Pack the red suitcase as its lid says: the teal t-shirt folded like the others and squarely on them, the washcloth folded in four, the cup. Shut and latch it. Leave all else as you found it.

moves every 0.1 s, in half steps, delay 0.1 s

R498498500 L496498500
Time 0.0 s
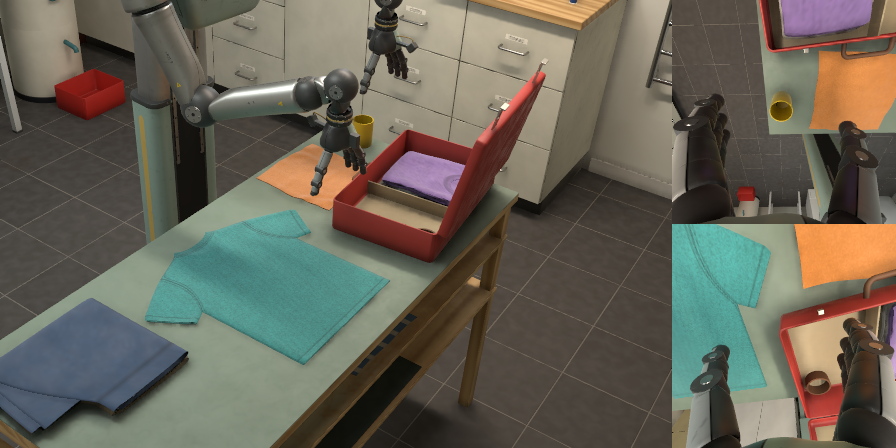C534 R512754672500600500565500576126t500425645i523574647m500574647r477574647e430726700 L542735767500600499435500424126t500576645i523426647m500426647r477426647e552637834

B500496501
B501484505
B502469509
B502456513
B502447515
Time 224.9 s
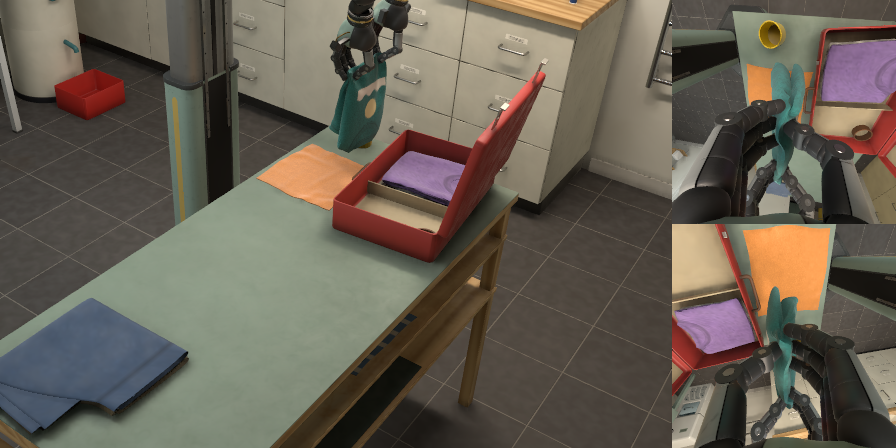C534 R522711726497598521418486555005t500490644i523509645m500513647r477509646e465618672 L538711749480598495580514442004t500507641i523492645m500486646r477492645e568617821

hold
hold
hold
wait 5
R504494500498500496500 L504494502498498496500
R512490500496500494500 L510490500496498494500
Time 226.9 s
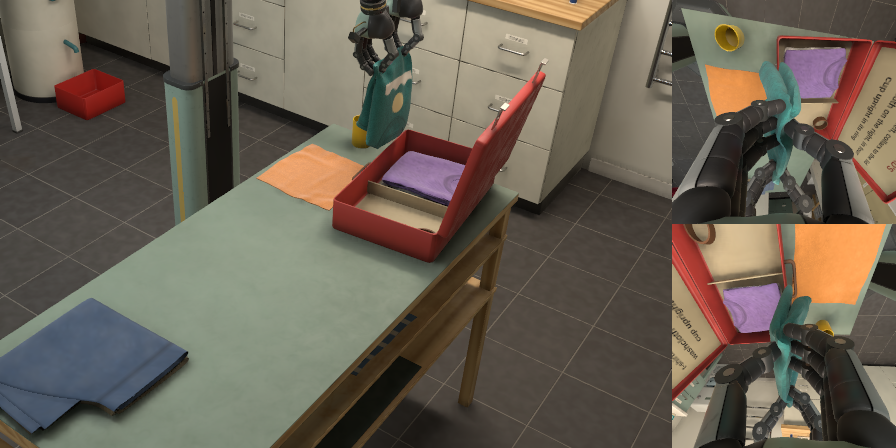C534 R538704722518598508416511553005t500490644i523509645m500513647r477509646e467614675 L553704746503598481585487448004t500508642i523493645m500486646r477492645e568612828

R550498480488500480500 L550498480488496482500
R558500478488498480500e514500510 L556500478488496480500i500506498e500500498
R564502472488498480500t500507497i500498500m500493498r500497499e518504512 L560502474488494480500
R568502470488500478500t500509496i500497499m500492497r500496498e518512510 L564502470488494480500m500511496
R566504470488500478500t500511495i500496499m500491497r500495498e518516510 L564504470486496480500t500488494
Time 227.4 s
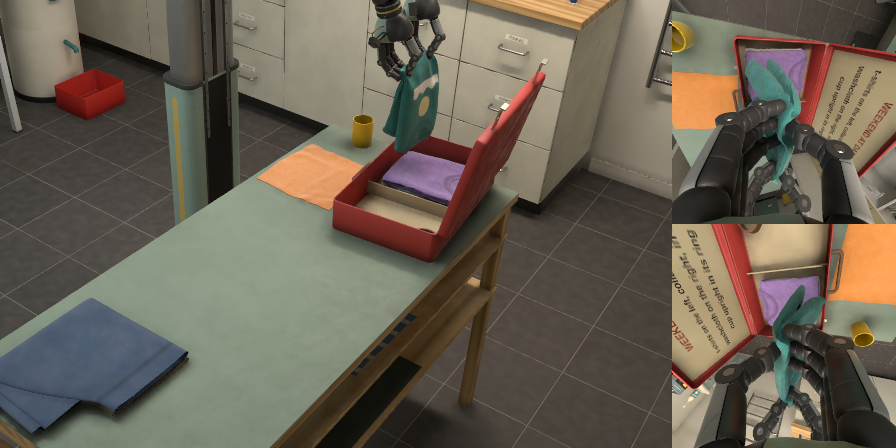C534 R554704716535594498419531550005t500490644i523509645m500513647r477509646e470614678 L568704740521594471583468454004t500508642i523493645m500486646r477493645e569612828

R562506468488500480500t500512494i500495498m500490496r500494498e518516510 L562504472488498482500
R554506472490500482500t500514493i500495498m500489496r500493498 L554506476490498484500
R544506478490500482500t500516492i500494498m500488495r500492497 L544506478490496484500
R532510484492500484500 L532508484490498484500
R522510488494500486500m500487495 L520512488492500486500
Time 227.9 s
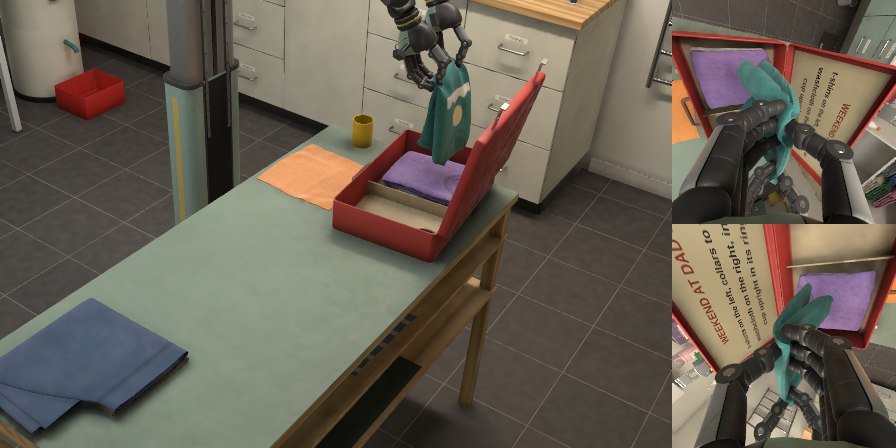C534 R570706708550586488426550546004t500491644i523506645m500512647r477507645e474618680 L585706732536586463578451461004t500508642i523494645m500486646r477493645e569616827

R516516490494500490500 L514516490492498490500
R512522492494502490500t500511495i500499500m500490497r500496499 L512520492494498492500
R510524494496502492500t500506498i500502501m500493498r500499500 L510524494496500492500
R506526496498500494500 L506524496496500492500
R502522498498500494500r500498499 L502522498496500494500
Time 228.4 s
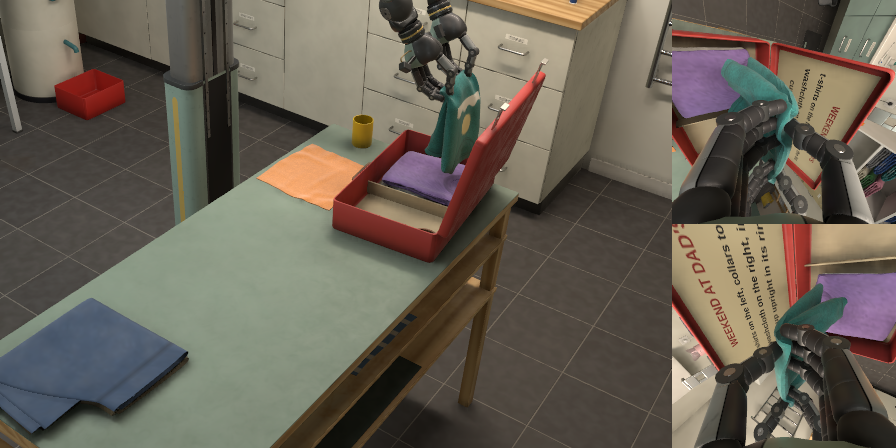C534 R576711705558580484432558544005t500490644i523505645m500513647r477508646e476623680 L590711729544580459573442464004t500508642i523494645m500487646r477493645e570621825

R500516498498500494500t500507497m500492497r500497499 L500518498496500496500
R498508500i500499500
R496502500
hold
hold
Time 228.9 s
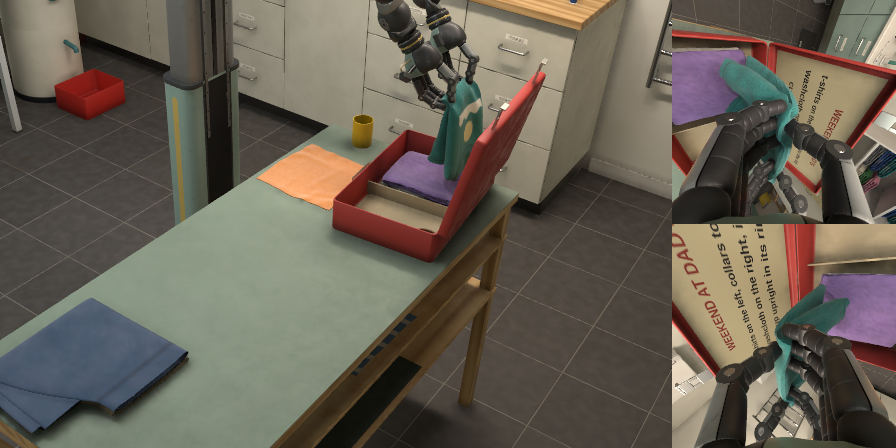C534 R577715704561578483434561543005t500490644i523506645m500513647r477508646e476626680 L591715729546578457571439466004t500508642i523494645m500487646r477493645e571624825

hold
hold
hold
hold
hold
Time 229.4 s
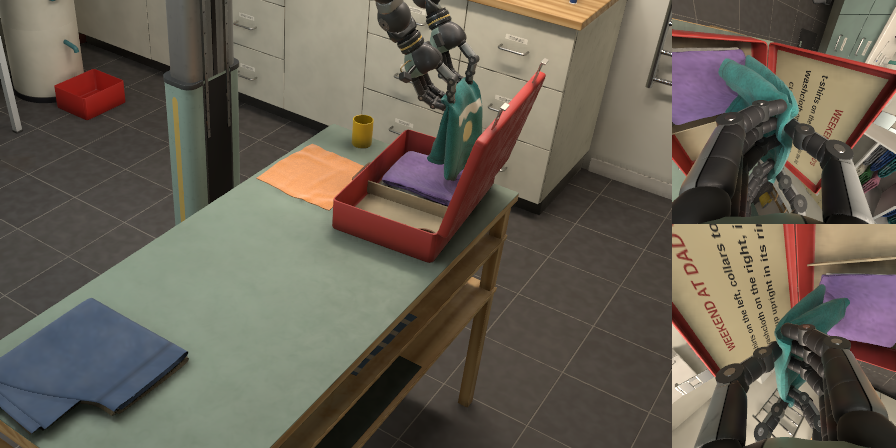C534 R577715704561578483434561543005t500490644i523506645m500513647r477508646e476626680 L591715729546578457571439466004t500508642i523494645m500487646r477493645e571624825

hold
hold
hold
hold
hold
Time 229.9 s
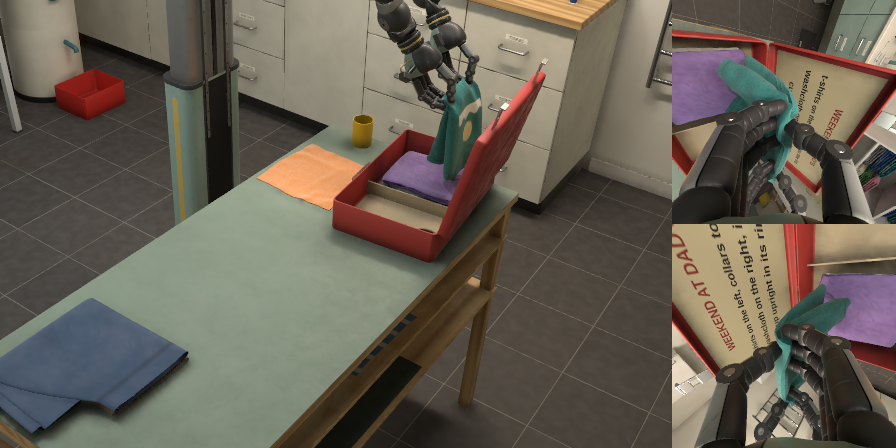C534 R577715704561578483434561543005t500490644i523506645m500513647r477508646e476626680 L591715729546578457571439466004t500508642i523494645m500487646r477493645e571624825

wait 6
R498498500 L498498500
R504498498498500498500 L504500496
R512500494 L512500492498500498500
R518500490498502496500 L518500490498500496500
R520502488498502494500 L520500490498500494500e498502488
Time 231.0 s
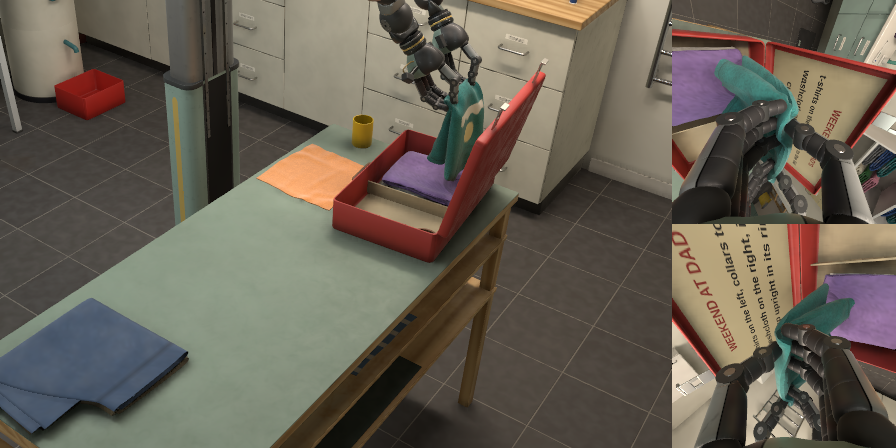C534 R579715703561577482434562543005t500490644i523506645m500513647r477508646e477626680 L593715728547577457571438466004t500508642i523494645m500487646r477493645e571624825

R522504488498500494500 L522502488496500494500
R520506488496500494500 L522504488496498494500
R516508490496500494500 L518508490496498494500
R514508492496500494500e510512508 L512510492496500494500
R508512494498500494500e510512506 L506514496496500494500
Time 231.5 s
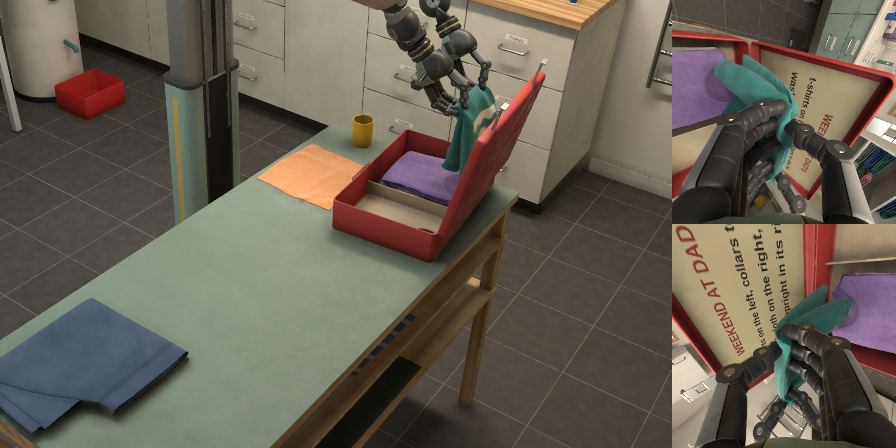C534 R586717699565573479438567541005t500490644i523506645m500513647r477508646e479629682 L599717724552573455567433469004t500508642i523494645m500487646r477493645e571627822

R502516498498500494500 L502516498496500494500
R500524498498500494500 L500522498
R498530498498500496500 L500528498498500496500
R498532500498500496500 L498532500498500496500
R498532502498500496500 L498534502498500496500
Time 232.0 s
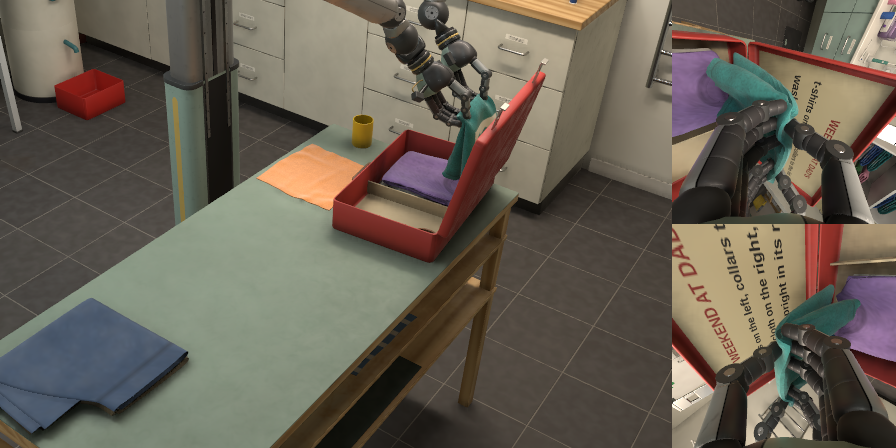C534 R587723699568570478441570540005t500490644i523506645m500513647r477508646e480633682 L600724723554570453565430470004t500508642i523494645m500487646r477493645e571630821

R498530502498500496500 L498530502
R496524502 L498522502498500498500
R496512502 L498512502
hold
hold
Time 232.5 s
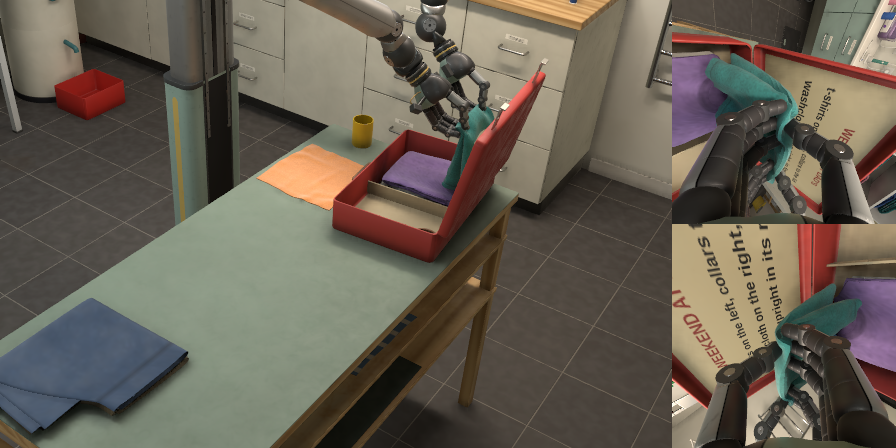C534 R587730699569568477442572539005t500490644i523506645m500513647r477508646e481638683 L601730723555568453564428471004t500508642i523494645m500487646r477493645e571635820

hold
hold
hold
R498496498
hold
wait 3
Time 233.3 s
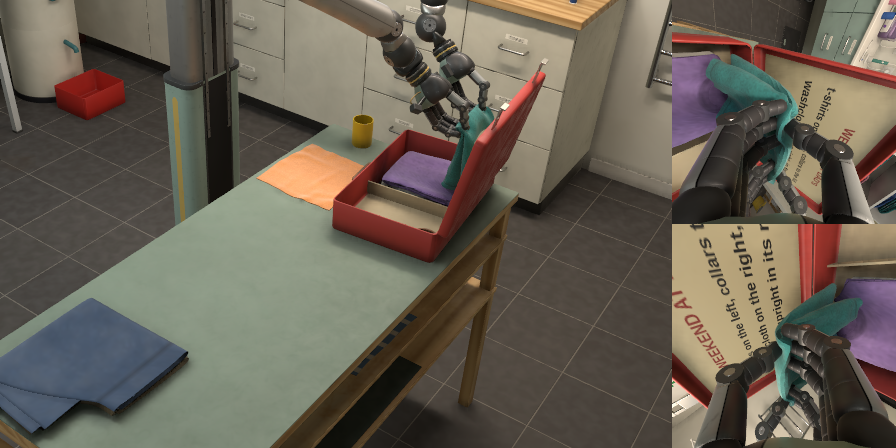C534 R587730699569568477442572539005t500490644i523506645m500513647r477508646e480638683 L601730724555569453564429471004t500508642i523494645m500487646r477493645e571635820

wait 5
R498500502 L496498500
R496506502 L496506500
R494514502 L496514502498500498500
R492518502500500498500 L494518504
R492518504 L490518504
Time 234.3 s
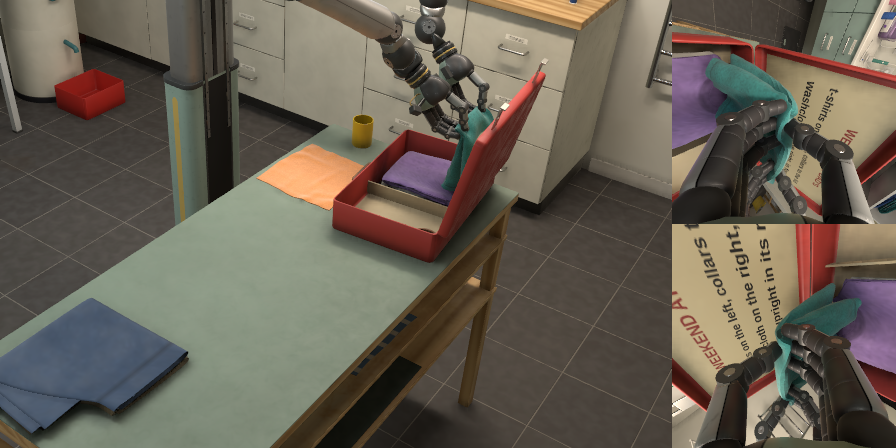C534 R586732699569568477442572539005t500490644i523506645m500513647r477508646e481639683 L601732724556568452563428471004t500508642i523494645m500487646r477493645e571637820

R488516506498502496500 L488516506498500498500e500522502
R484514508e504508504 L484514508498500496500e502530510
R474514512498500496500 L476512514498498496500e504524510
R468508518498500496500 L468510518498498496500e500512502
R462512520498500496500 L462512520498500496500
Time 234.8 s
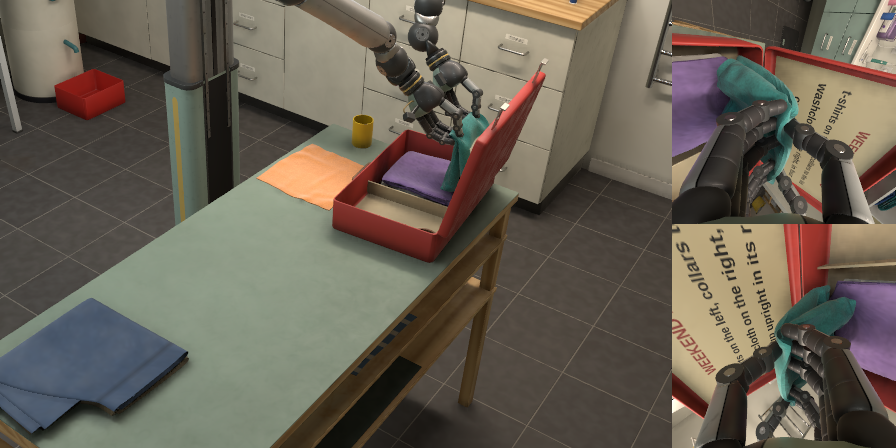C534 R583736701571566476445574539005t500490644i523506645m500513647r477508646e480641683 L597736725557566452562426472004t500508642i523494645m500487646r477493645e571642822

R462512520498500496500 L462512520496500496500
R462516520498500496500e486528490 L462516520496500496500
R466516520498500496500e482536488 L464516520498500496500
R466518518498500496500 L466518520498500496500e498524506
R468518518498500494500 L468518516498500496500e500530512
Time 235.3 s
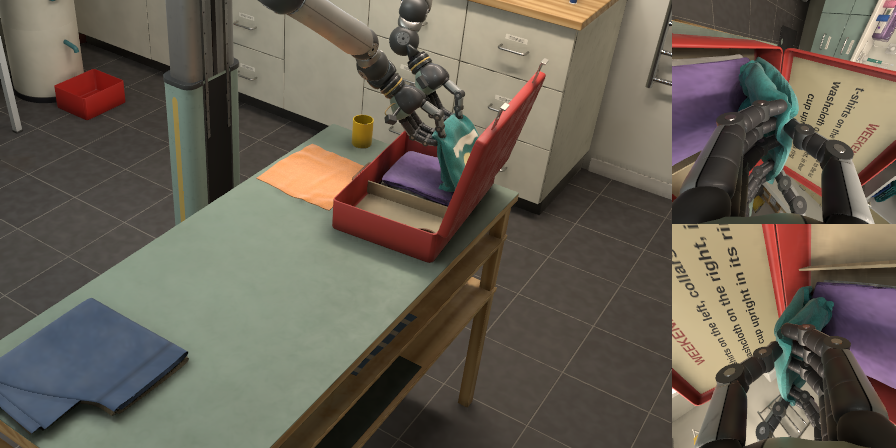C534 R573741706573563474447576537005t500490644i523506645m500513647r477508646e476647679 L587741731560563450559423474004t500508642i523494645m500487646r477493645e571646824

R468520518498500496500 L470520518498500496500
R472516516498500496500e492524498 L472516516
R484508508 L482508508498500498500
L492502502
hold
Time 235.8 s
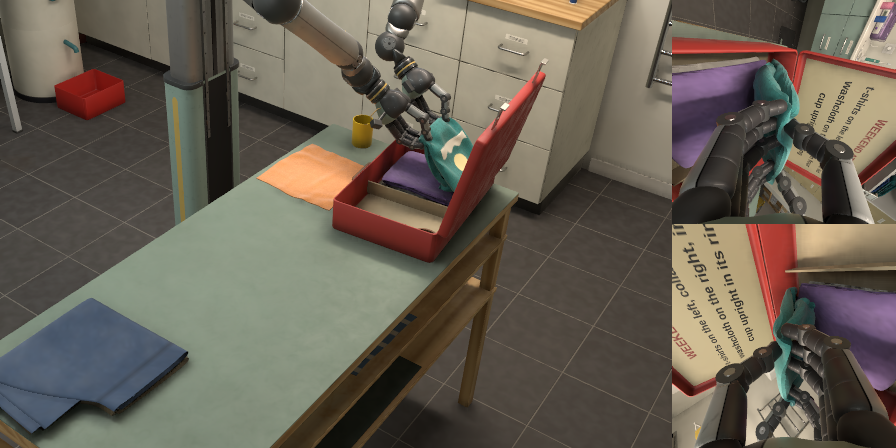C534 R567745710575560473450579536005t500490644i523506645m500513647r477508646e475651679 L581745735562561450557422475004t500508642i523494645m500487646r477493645e571649824

R498498502
hold
L498498502
hold
hold
hold
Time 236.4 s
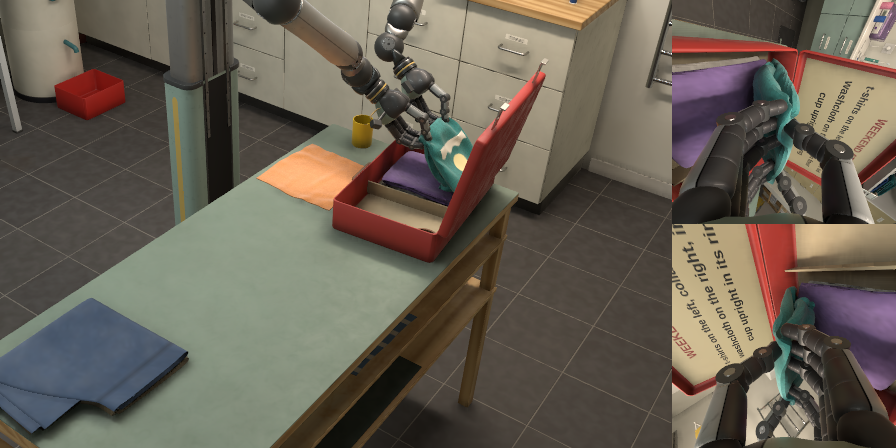C534 R567745710575560473450579536005t500490644i523506645m500513647r477508646e475651679 L581746734562560450557422476004t500508642i523494645m500487646r477493645e571649824

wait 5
R496500500 L496500502
R488506506 L490504506
R480510510 L480510510498500498500
R476512514498500498500e494522500 L476514514
R474514514498500496500e488526496 L474516514498500498500
R472518516e494522500 L472516514500500496500
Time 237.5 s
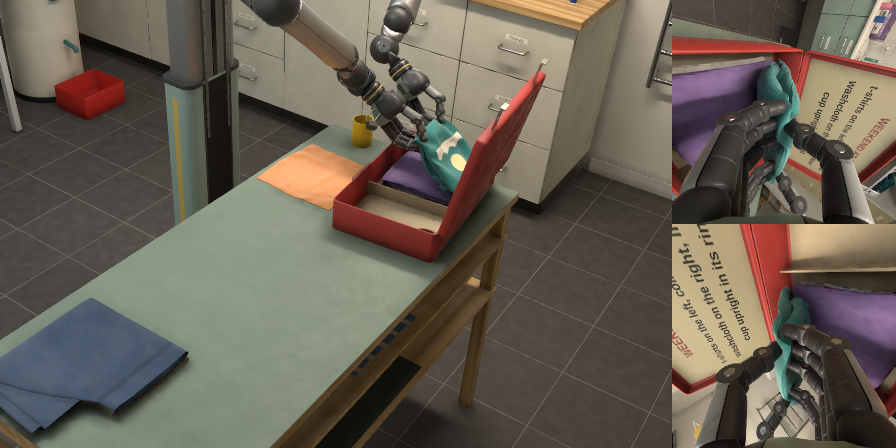C534 R564748711575560473450579535005t500490644i523506645m500513647r477508646e474653679 L578748736562560449556421476004t500508642i523494645m500487646r477493645e570650823

R472518514500500496500e500514504 L472516516500500496500
R472520516498500496500e498520504 L472518516498500498500
R472518516e496524504 L472518516498498498500
R472518516e500518506 L474520516
R474518514500500498500e504512508 L474520514498500498500
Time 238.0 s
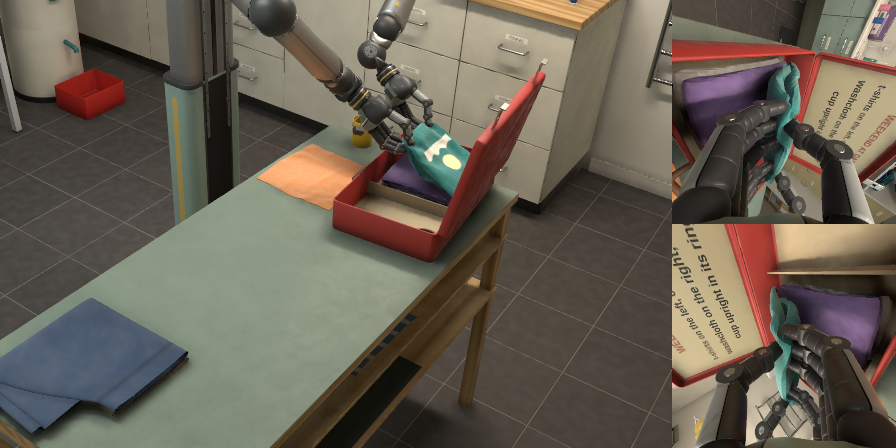C534 R557753715577558472452581535005t500490644i523506645m500513647r477508646e473658679 L571753740564558449555419477004t500508642i523494645m500487646r477493645e569653818

R476518512e502518508 L478518512
R478516512498500498500e496522504 L478516512
R480514510e496522504 L480514512500500498500
R482514510500500498500e496518504 L482512510
L490506506
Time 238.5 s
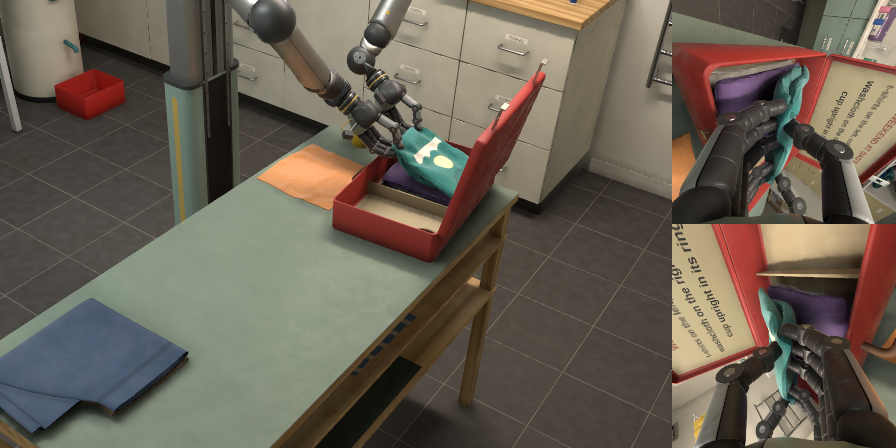C534 R551758719577557472453581534005t500490644i523506645m500513647r477508646e473663681 L565759744565556448553418478004t500508642i523494645m500487646r477493645e566655811

R496500502
hold
hold
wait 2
R500498500t500506497m500493498r500498499 L500496500t500489495i500504499m500510497r500504499
R502496498t500502499i500502501m500495499r500500499 L504494498t500496499i500499500m500506499r500499500
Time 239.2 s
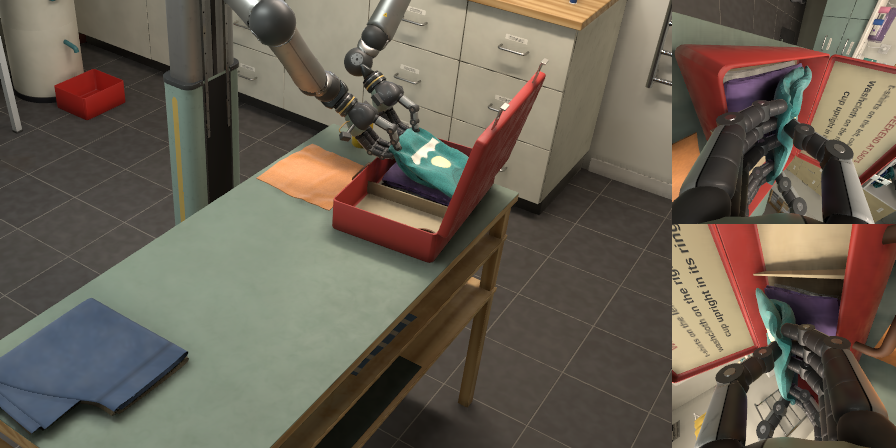C534 R550759719578556472453582534005t500490644i523506645m500513647r477508646e473664681 L564759744565556448553418478004t500508642i523494645m500487646r477493645e566655811

R502494496t500495500i500507501m500501499r500506500 L504494498t500507502i500491502m500499500r500492502
R502492498t500497501i500505501m500499499r500503501 L504494500i500493502m500499500r500494502
R502492500t500494501i500508501m500502499r500506501 L502494500t500511502i500490501m500496500r500491501
R500494500t500496500i500503500m500501499r500503500 L500494500t500506502i500497501m500499500r500497501
R500494500t500493500i500505500m500504499r500505500 L498494500t500506501i500495500m500497500r500495500
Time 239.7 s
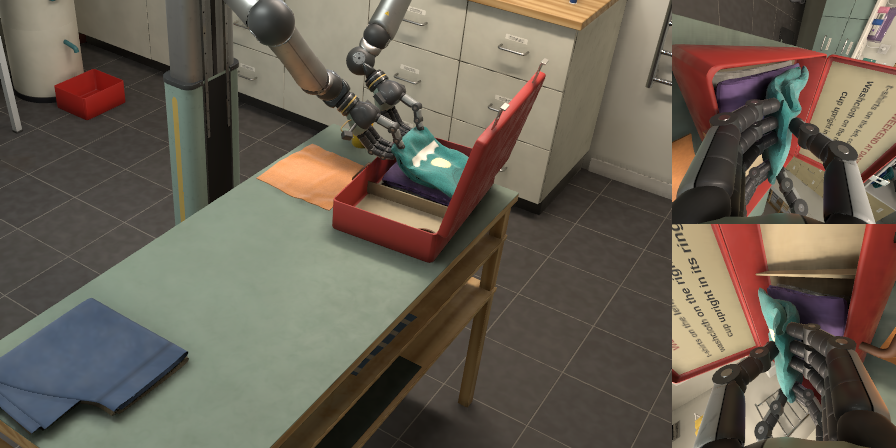C534 R551758718578556472453582534011t500485645i523513647m500514647r477513647e472663680 L565758743565556448553418478014t500516644i523485647m500484647r477485647e567654812

R498494500t500499500i500501500m500501500r500501500 L498494500t500502500i500498500r500498500
R498494500t500497500i500504500m500504500r500503500 L498494502t500504500i500495500m500495500r500495500
R496496502t500495500i500506500m500506501r500506500 L498494502t500506500i500494500m500494500r500494500
R494494504500500502500t500494500i500507500m500507500r500507500 L494494504500500502500
R490494506502500504500t500495500 L490496506502500504500
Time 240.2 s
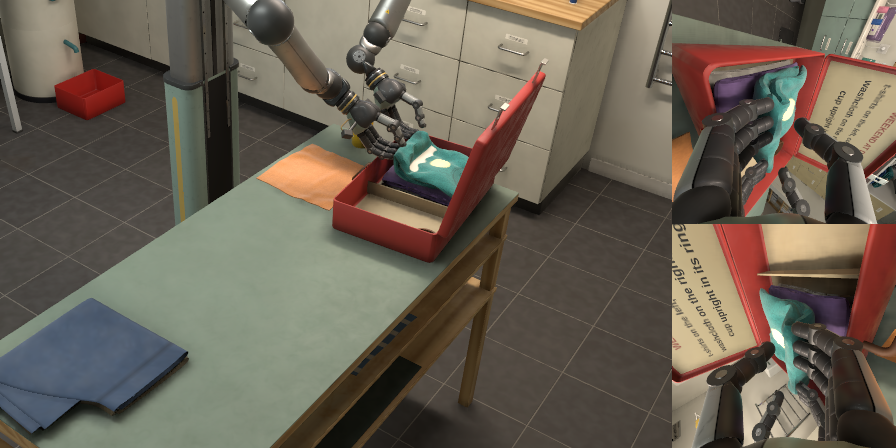C534 R551757718578556472453581534022t500479645i523519647m500519647r477519647e472663680 L565757743565556448553418478026t500522645i523479647m500479647r477479647e567654813

R486496510504500506500i500503500 L484496508504500506500
R482496512504500508500 L480496510504500508500
R478496512504498510500 L480496512506500510500
R478494512506498510500 L476496512506502510500
R478494514506500510500 L476494512506502510500
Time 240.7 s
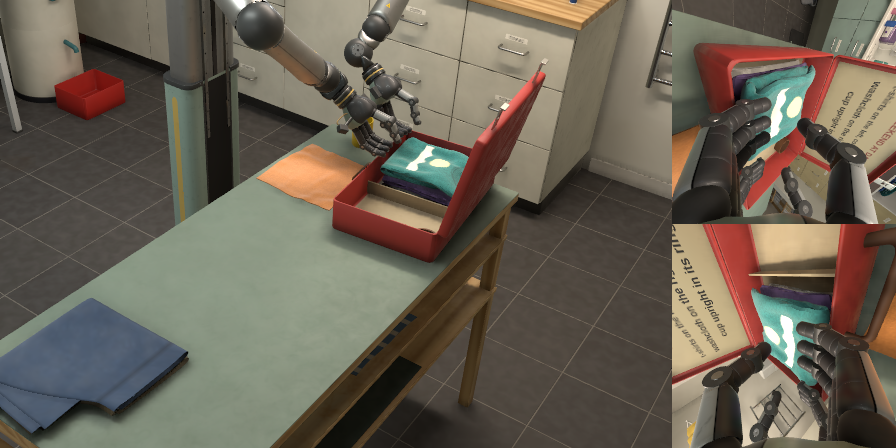C534 R546756721573564475447576537029t500476645i523523647m500523646r477523647e465665676 L560756746559564451560424474030t500525645i523477647m500477647r477477647e569657823

R478494514506500512500 L478492510506502510500
R480492512506498512500 L480492510506500512500
R482488510506498512500 L480490510506502512500
R482486512506500512500 L480488510506502512500
R482484510508500512500 L480484510508502514500
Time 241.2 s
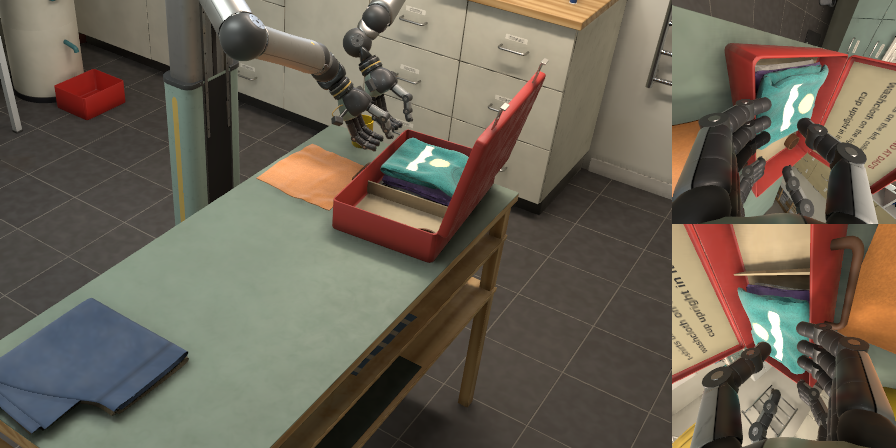C534 R541754725565573479438567541030t500476645i523523647m500523646r477523647e456671673 L555754749551573454567433469030t500525645i523477647m500477647r477477647e569664835

R482482510508498514500 L482482510508500514500
R480480510508498516500 L482478510508500514500e486536522
R480478510508500516500 L482478510510502514500
R482478508508500516500 L482480512510502514500
R488486506 L488486508506500510500
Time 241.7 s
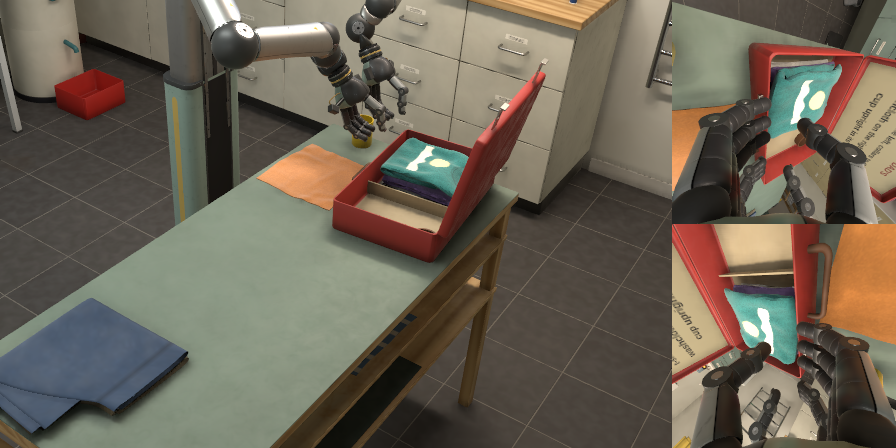C534 R536749727556582486430556545030t500476645i523523647m500523646r477523647e454674673 L550750752541582459574444463030t500525645i523477647m500477647r477477647e566671841

R496494502500500504500
L498498500
hold
hold
R482500500502500504500t500499500i500501500m500501500r500501500 L484500502504500502500m500499500r500499500
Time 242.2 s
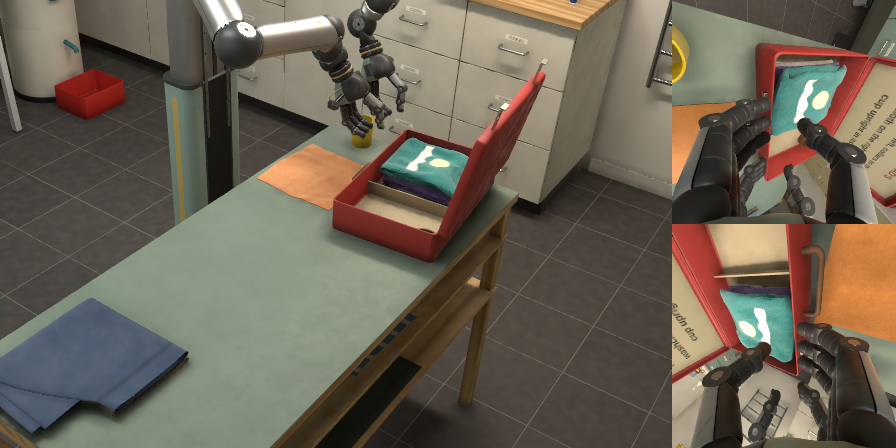C534 R536748727553584487428553545030t500476645i523523647m500523646r477523647e455674674 L550749752539584461576447462030t500525645i523477647m500477647r477477647e566671840

R466500498502502508500t500498500 L470500504506502504500t500501500i500499500m500498500
R454500496502502510500i500502500m500502500r500502500 L460500504508504508500t500502500i500498500r500498500
R448502498502502512500m500501500 L456502506510504510500t500501500i500499500r500499500e496496458
R440506498504504516500t500498500i500502500m500502500r500502500 L448506508512504510500t500502500i500498500m500498500r500498500e500484444
R436508498504504518500m500501500 L446508508512502510500i500499500m500499500r500499500e502478440
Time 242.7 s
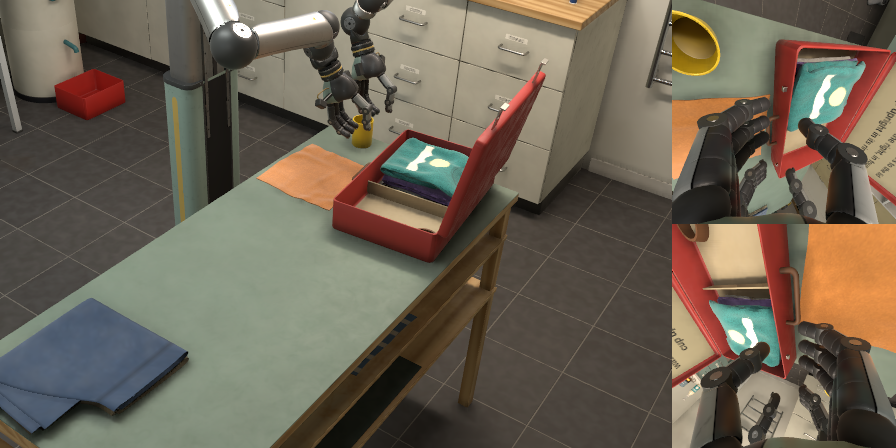C534 R523750727544589488424544548033t500474645i523525647m500525646r477525647e452674673 L539750754531589467579456456033t500526645i523475647m500475647r477475647e566671830

R432512498504504518500t500497500i500502500m500502500r500502500e498484490 L444510510514502512500t500503500i500497500m500498500r500498500e500472438
R430514498504504518500t500499500i500501500m500501500r500501500e506466486 L440514510514504512500t500501500i500499500m500499500r500499500e500466436
R430514498504504518500t500498500i500502500m500502500r500502500e508458486 L440516510514504512500t500502500i500498500m500498500r500498500e496464436
R428518498504504518500m500502500e508458486 L440518512514504512500e492466438
R430520500504504518500e502468488 L442518512514504512500e492468440
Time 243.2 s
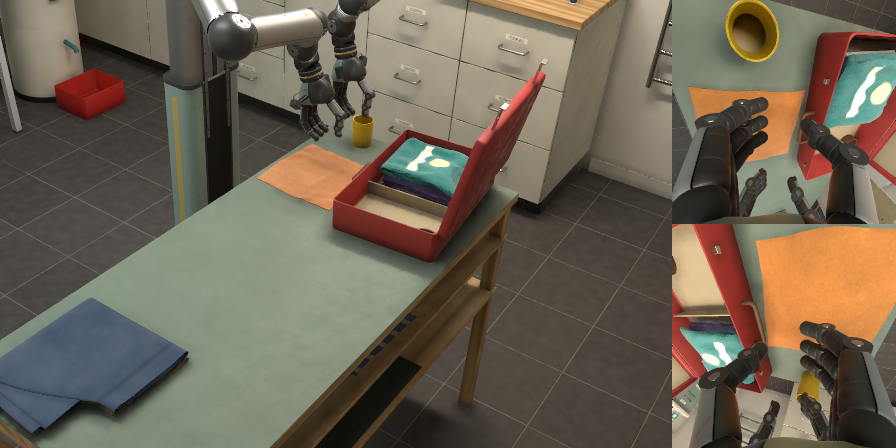C534 R506754726530595491420531552037t500472645i523527647m500527647r477527647e452668670 L525754756521595476581469450038t500528645i523473647m500473647r477473647e565665816

R432522502506504518500e490490492 L444522512514504512500e486472446
R432526504506504518500e480506494 L446526512514504512500e484492458
R434530504506504516500 L448528512514504512500
R438532504504504516500 L450532512512504512500
R444534504504502514500 L452534512510504510500
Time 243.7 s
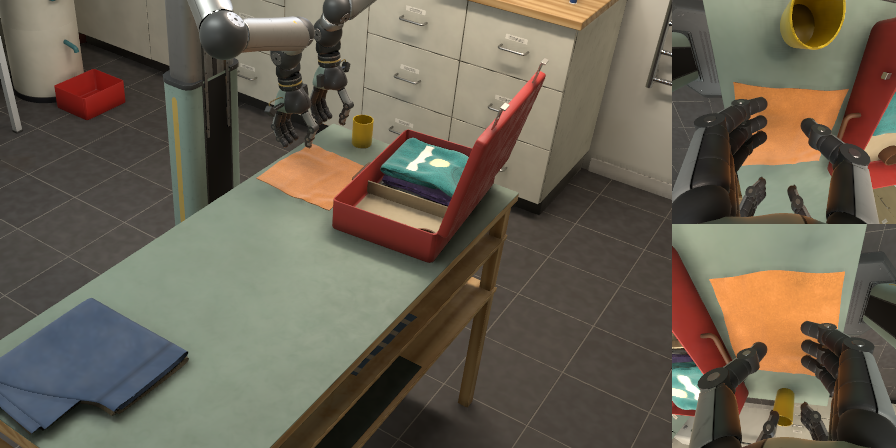C534 R488761726515599495419515557039t500471645i523528647m500528647r477528647e449666667 L510761759510599488582485444039t500529645i523472647m500472647r477472647e561661802

R448536506504502514500 L458536512510502508500
R452534506504502512500 L460536510510502508500
R458532506504502510500 L466534510510502506500
R464530506504502510500 L470530508508502506500
R470526504504502508500 L476526508506502506500
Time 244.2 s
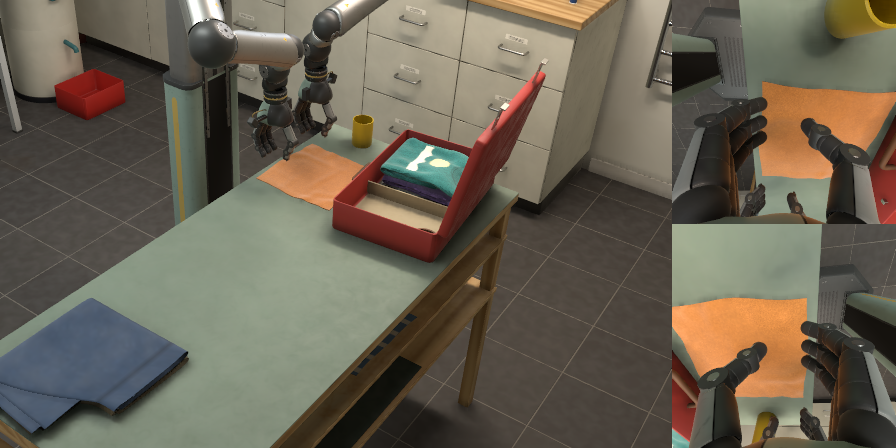C534 R474772727503600499419503559039t500471645i523528647m500528647r477528647e442672668 L498772761502600498581497441039t500529645i523472647m500472647r477472647e554671798

R476522504502502506500 L482522508504502504500
R486512504 L490512506
hold
hold
hold
hold
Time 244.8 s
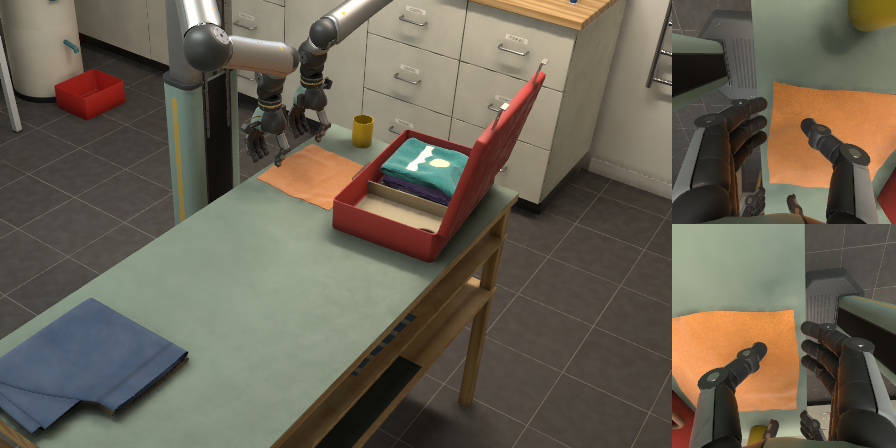C534 R471775728500600500420500560039t500471645i523528647m500528647r477528647e440674668 L496775762500600500580500441039t500529645i523472647m500472647r477472647e552674797

hold
R502498504
hold
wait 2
R500508504498498498500i500499500m500499500r500499500 L500506502498500498500
R500516506498496496500t500501500m500498500 L500516502496502496500t500499500i500501500m500501500r500501500
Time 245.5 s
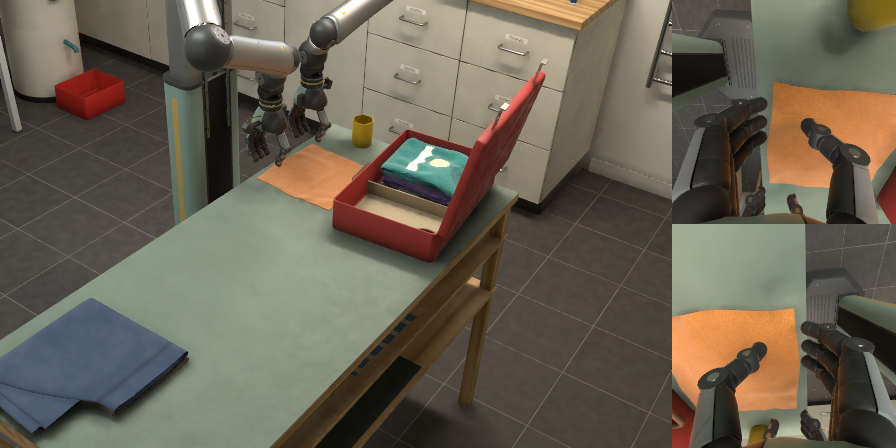C534 R471775728500600500420500560039t500471645i523528647m500528647r477528647e440674668 L496775762500600500580500441039t500529645i523472647m500472647r477472647e552674797

R500520506496496494500 L500520504496502494500
R500522504496496494500i500499500r500499500 L500522504498502494500
R500522506 L498522502498502496500
R500520504498498498500 L498520500
R500518502 L498518502
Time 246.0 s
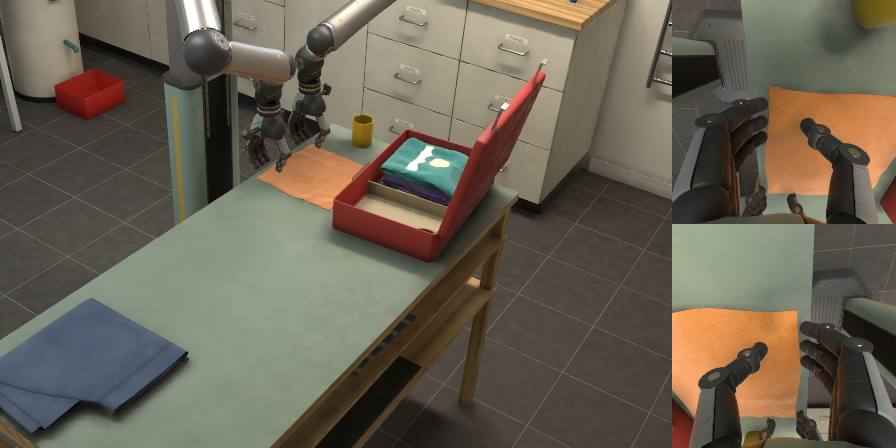C534 R471781728504600497418505557037t500471645i523527647m500526647r477527647e439678669 L496781762504600498579495439038t500528645i523473647m500473647r477473647e550677797

R500516502 L500516504
R500512502 L500514502
R498508504 L500510502
R498504502
R500502502t500503500i500498500m500498500r500498500 L500502502t500498500i500503500m500502500r500503500
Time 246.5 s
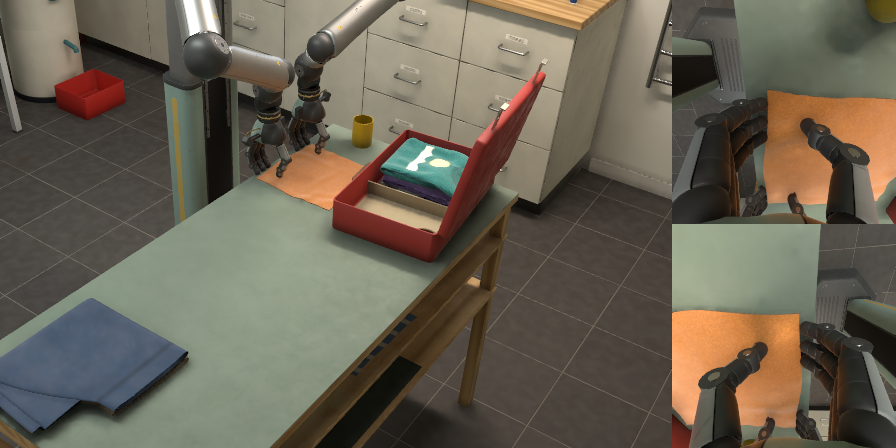C534 R471785729504600497418505556037t500472645i523526647m500526647r477526647e439680670 L496785762504600497579495439038t500528645i523473647m500473647r477473647e549679797

R502500500t500503499m500499500 L500500500t500496499i500502499r500502499
R504498500t500507498i500497499m500497499r500497499 L502500500t500493498i500504499m500504499r500504499
R504498498t500510497i500495499m500495499r500495499 L504500500t500489497i500506499m500506499r500506499
Rt500510498i500495499r500495499 L504498500i500505499r500505499
R502500500t500507498i500496499m500496499r500495499 L502498500t500493498i500504499m500505499r500505499
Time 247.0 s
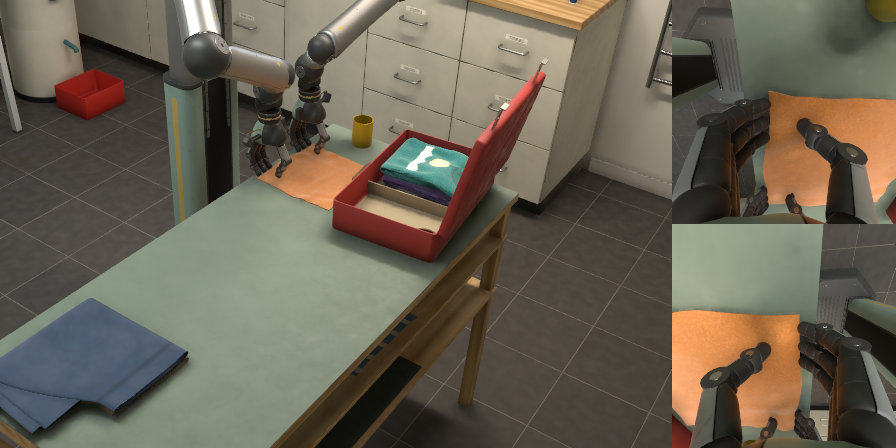C534 R472785728504600497418505556026t500479643i523522646m500522646r477523646e439679670 L497786762504600497579495439025t500521643i523478646m500478646r477478646e549679797

R504498500t500503500i500497500m500497500r500497500 L502498500t500495499i500504499m500504499r500504499
R504498500t500497502i500499501m500500501r500500501 L502498498t500496500r500504500
R504498500t500499502i500497501m500498501r500497501 L504498498i500503500m500503500
Rt500500502i500497501m500497501 Lt500497500i500503500m500503500r500503500
R502498500t500503501i500495500m500496500r500495500e506494498 L502500500t500497500i500503500m500503500r500503500
